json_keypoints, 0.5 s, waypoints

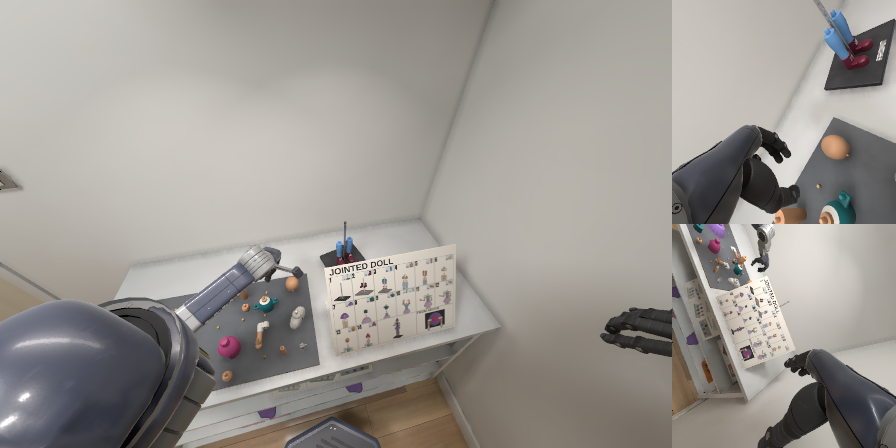R 358 -363 433, 30 -17 -94, 51 86 0, 96, tips 15 -12 123, 21 106 124, 4 106 125, -13 107 122, -28 104 102. L 451 401 148, -7 27 -96, -96 -27 0, 39, tips 15 -20 125, 24 -74 126, 6 -74 125, -10 -40 66, -22 -39 59. Base. Camera 110 30 788, 69 27 -68, 36 -93 0
{"right": {"points": [322.7, -342.6, 546.2, 328.9, -413.0, 433.2, 387.6, -312.9, 433.6], "thumb": [14.9, -12.1, 123.1], "index": [21.1, 105.7, 124.2], "middle": [4.0, 106.3, 125.3], "ring": [-12.5, 106.7, 121.6], "little": [-28.1, 104.4, 102.2]}, "left": {"points": [459.3, 369.2, 263.0, 422.5, 393.4, 147.5, 479.3, 409.2, 147.8], "thumb": [14.9, -19.8, 124.8], "index": [24.1, -73.6, 125.7], "middle": [6.2, -73.9, 125.3], "ring": [-10.0, -40.2, 65.8], "little": [-21.6, -38.8, 59.3]}, "base": [0.0, 0.0, 0.000]}

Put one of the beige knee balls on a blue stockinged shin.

{"right": {"points": [322.8, -342.4, 546.3, 329.0, -412.8, 433.4, 387.6, -312.7, 433.8]}, "left": {"points": [368.8, 412.4, 184.8, 331.8, 463.9, 78.7, 390.4, 471.8, 78.6], "thumb": [14.9, -20.2, 124.8], "index": [24.0, -73.4, 125.7], "middle": [6.2, -73.2, 125.3], "ring": [-10.1, -40.2, 65.7], "little": [-21.3, -38.7, 59.3]}, "base": [-0.1, -0.1, 0.000]}
